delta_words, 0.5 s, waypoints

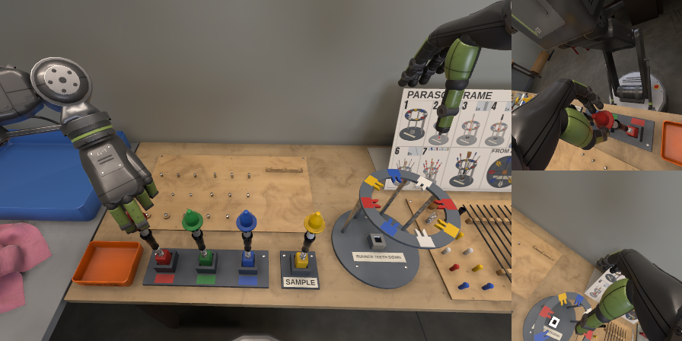R 252 207 323, 0 100 0, 0 0 100, 96, tips 15 -12 123, 21 106 124, 4 106 125, -13 107 122, -28 104 102. L -220 380 228, 0 100 -1, -62 0 78, 31, tips 15 -24 124, 24 -70 125, 6 -70 125, -10 -40 66, -21 -39 59. Base. Head 0 49. Camera 619, 0 75 66, 100 0 0

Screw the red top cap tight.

R right 0 tipaway 0 L left 1 down 1 near 1 close 15t500493500i500509500m501509500r500499499l500500500 B500500500
